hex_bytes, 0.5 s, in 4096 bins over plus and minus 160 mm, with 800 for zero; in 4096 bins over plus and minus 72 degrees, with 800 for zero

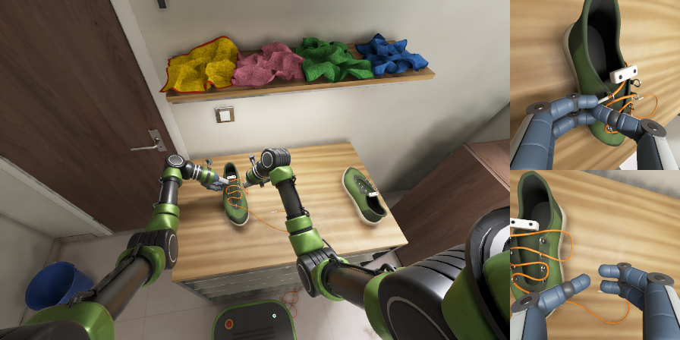R 18 753 499, 7 92 37, 92 -21 34, 10, tips 0 -14 129, 12 13 131, -12 13 131. L -142 808 506, 45 88 12, 89 -43 -17, 0, tips 0 4 128, 12 -5 131, -12 -4 130. Base. Camera 1787, 0 80 60, 100 0 0

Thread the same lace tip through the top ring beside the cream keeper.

800800800800800800EA98008008008008008008008008007276BD6C5800800800FF1800800800800800800800800800800800800
